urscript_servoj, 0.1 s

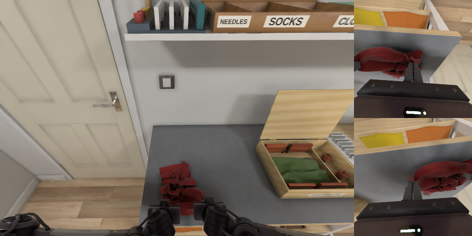R joints 23 51 -85 123 13 -72 75, 356 -116 868, 52 -1 -85, 1 100 0, 2. L joints 30 37 -97 117 33 -79 62, 346 43 865, 53 -1 -85, 1 100 0, 2. Torso joints 830. Base. Head 0 42. Camera 137 -1 1548, 74 0 -67, 0 -100 0
servoj([0.4098, 0.8956, -1.4800, 2.1541, 0.2303, -1.2536, 1.3038]) # right
rq_move(250) # right
servoj([0.5200, 0.6376, -1.6912, 2.0442, 0.5766, -1.3715, 1.0890]) # left
rq_move(252) # left
set_torso([0.830])
set_base([0.000, 0.000, 0.0000])
set_head([-0.0010, 0.7338])

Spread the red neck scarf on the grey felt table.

servoj([0.4387, 0.8966, -1.5009, 2.1697, 0.2484, -1.2684, 1.2984]) # right
rq_move(255) # right
servoj([0.5288, 0.6549, -1.6721, 2.0664, 0.5709, -1.3777, 1.0778]) # left
rq_move(254) # left
